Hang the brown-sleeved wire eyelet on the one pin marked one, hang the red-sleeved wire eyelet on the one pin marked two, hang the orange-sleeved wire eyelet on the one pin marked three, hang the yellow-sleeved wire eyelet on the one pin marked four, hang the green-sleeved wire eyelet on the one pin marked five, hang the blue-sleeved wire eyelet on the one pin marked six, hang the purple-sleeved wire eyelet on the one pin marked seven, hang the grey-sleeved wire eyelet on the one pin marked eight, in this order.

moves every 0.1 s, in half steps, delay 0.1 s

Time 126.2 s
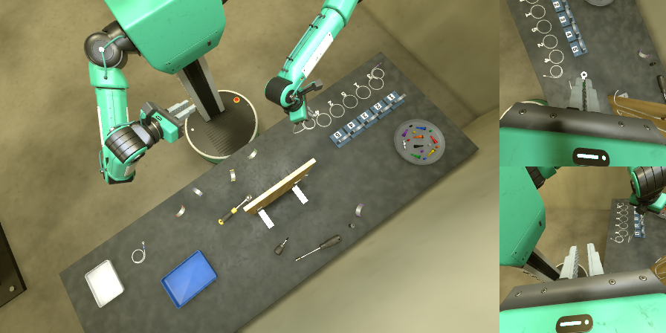C577 R446659335553547570580499440016e363708299 L541706344557582500500501400003e562641419

L433490439490584468500
L431490439484584470500
L427490437478584472500
L415488430471582472500
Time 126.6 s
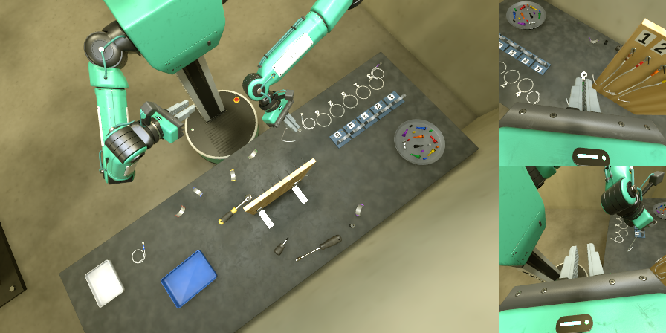C577 R446659335553547570580499440016e363708299 L526704330562565457442501419003e558638413

L403486424463574472500
L393486416458558471500
L393488413453538474500
L414494404455518480500
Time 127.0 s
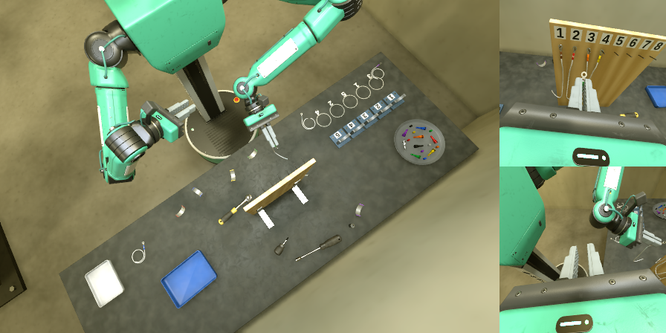C577 R446659336553548570580499440016e363708299 L506702313543537418411501454003e555640406

L444504402461506486500
L483512417474500491500
L513516438487498495500
L528514456e488514486
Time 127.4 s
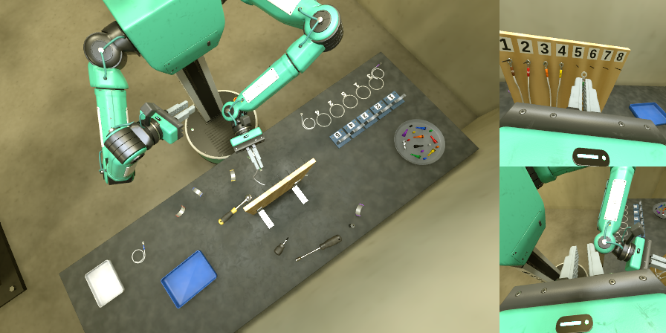C577 R446659335553547571580499440016e363708299 L496703294541513410409501459003e543651389

L527512469
L516504484
hold
L502498503498500501500
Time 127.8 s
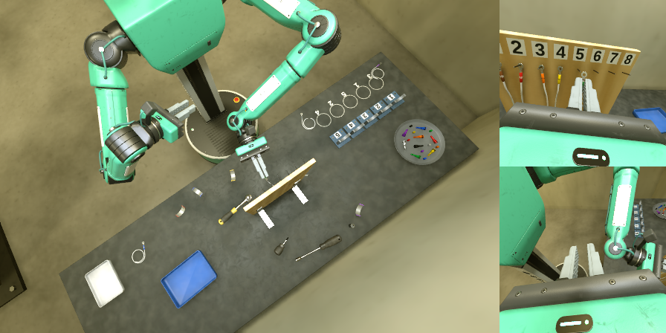C577 R446659335553547570580499440016e363708299 L500706288541512410409501458003e542653387

L502498503
hold
hold
hold
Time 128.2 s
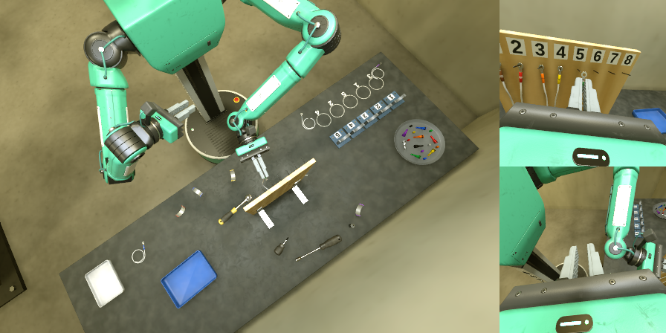C577 R446659335553547570580499440016e363708299 L501706288541511410409501459003e542653387

L501498504
L502498506
L503498505
hold
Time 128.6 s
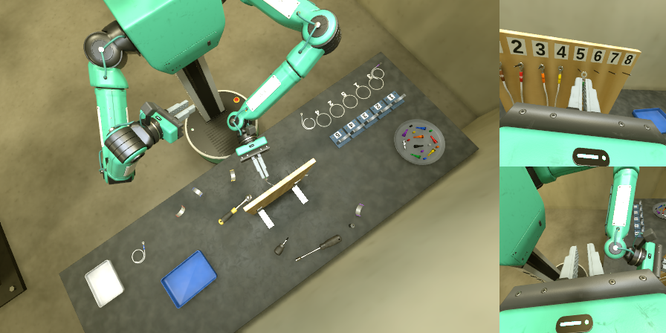C577 R446659335553547570580499440016e363708299 L501706288541512410409501458003e542653387

hold
hold
hold
hold
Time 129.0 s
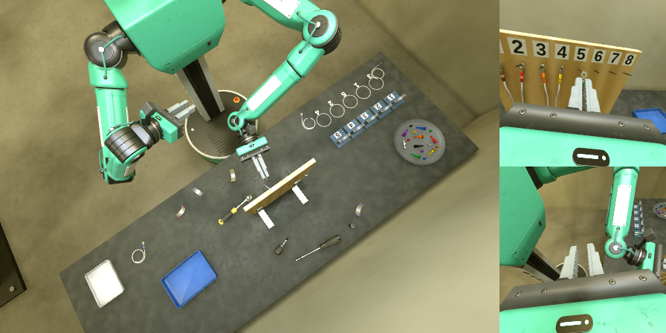C577 R446659335553547570580499440016e363708299 L501706288541512410409500458003e542653387

hold
hold
hold
hold
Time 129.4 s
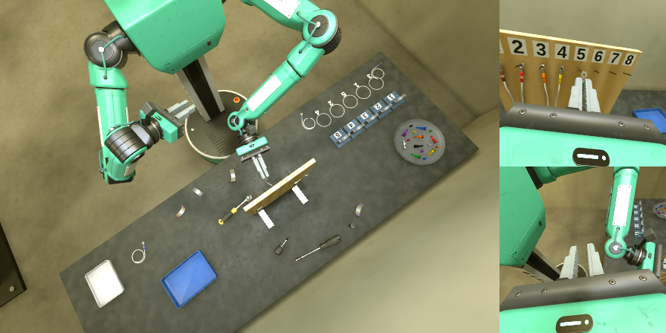C577 R446659335553547570580499440016e363708299 L501706288541512410409500458003e542653387

hold
hold
hold
hold
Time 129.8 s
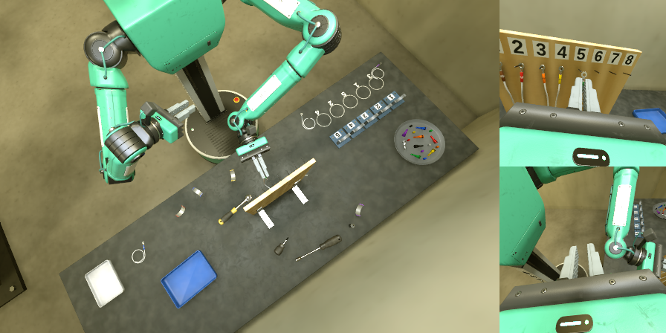C577 R446659335553547570580499440016e363708299 L501706288541512410409500458003e542653387

hold
hold
hold
hold
L504496502
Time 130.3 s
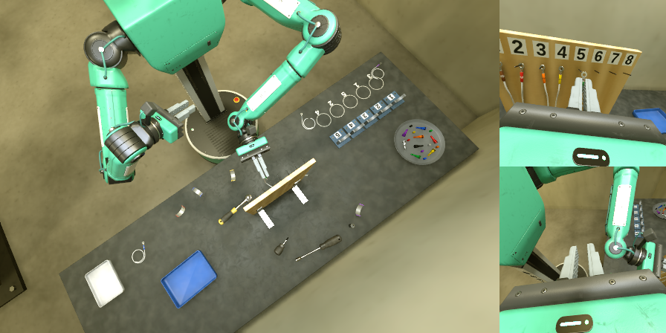C577 R446659335553547570580499440016e363708299 L501706288541512410409500458003e542653387

L508496501
L510496498
L509500496
L508502494
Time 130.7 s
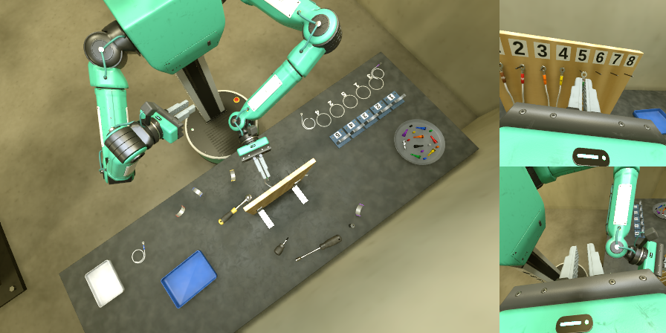C577 R446659335553547570580499440016e363708299 L502706288541512410409500459003e542653388

L508502494
L509502492
L509504492
L509506489
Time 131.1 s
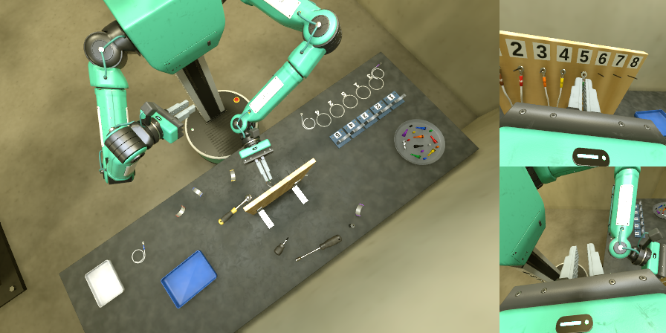C577 R446659335553547570580499440016e363708299 L504706285541512410409501458003e542654388

L511506488
hold
L503500500
hold
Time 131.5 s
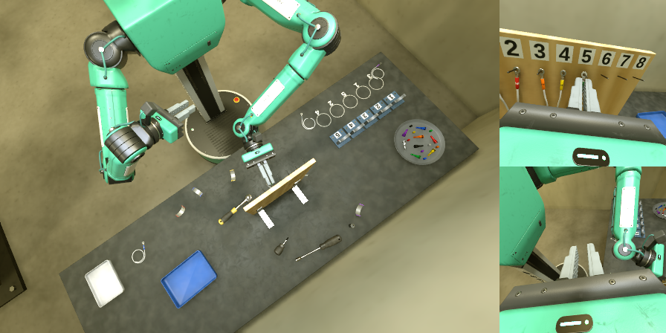C577 R446659335553547570580499440016e363708299 L506708283541512410409500458003e542655387

hold
hold
hold
L502498503500500500514
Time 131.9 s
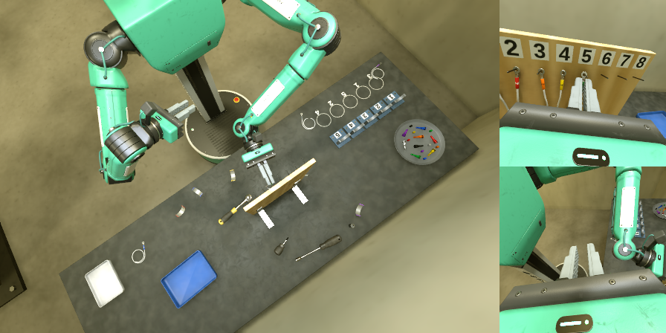C577 R446659335553547570580499440016e363708299 L506708283541512410409500458003e542655387

L502498503500500500512
hold
hold
L498496504
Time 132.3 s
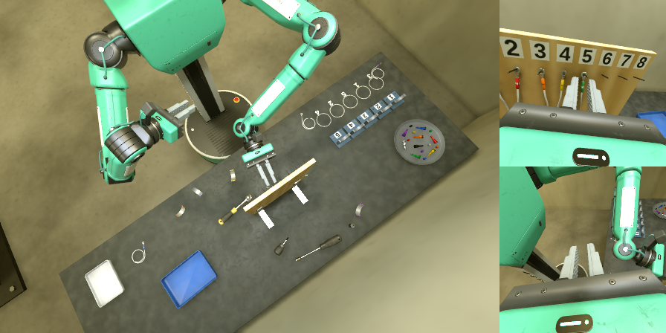C577 R446659335553547570580499440016e363708299 L506708283541512410409501458015e542655387

R495508496511502505500 L491492516
R487522482525506512500 L482486530
R475542464544512521500 L474482550501500502500e505484507
R465558446562518530500 L470478569503500505500
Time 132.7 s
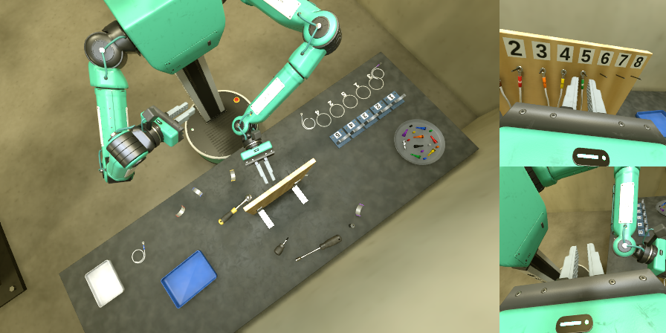C577 R445661333552544573579507439016e360710301 L504707285541512410409501459015e543654388

R460568435572526533500 L485488594513496522500
R461572430576534532500 L505506616526492545500
R465574425575540531500 L533524628536486558500e576494596
R467574421572546530500e407530577 L553536629542480564500e577496610
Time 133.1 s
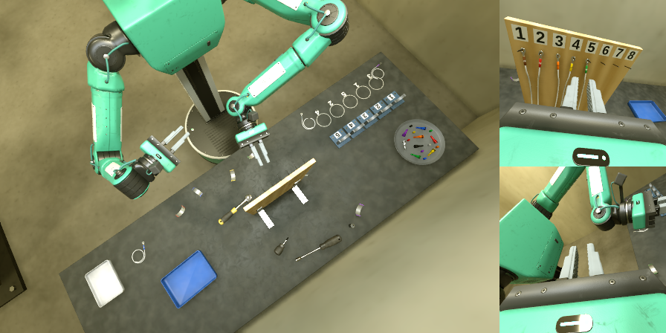C577 R437675319559517579561554442016e340721313 L501705303540527413411490456015e550651396

R465576415567552529500 L561542626545474564500e569496617
R463580409563558527500 L561544626545470561500e559500620
R461580403559564525500 L558542625546466558500e552500620
R460582401556568524500 L559542627548462555500
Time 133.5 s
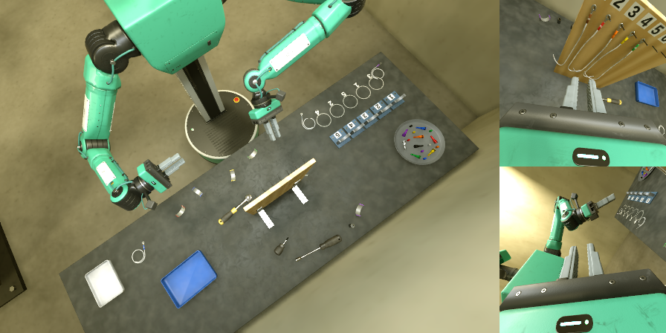C577 R430691301583498555527588462016e320726329 L512714329533567433430470435015e564650420

R458580400554572518500 L556536619545464547500
R455580400551574511500 L549532605537470535500
R449576399547576501500 L539522577525480522500
R445574400545580495500 L528514554514488510500
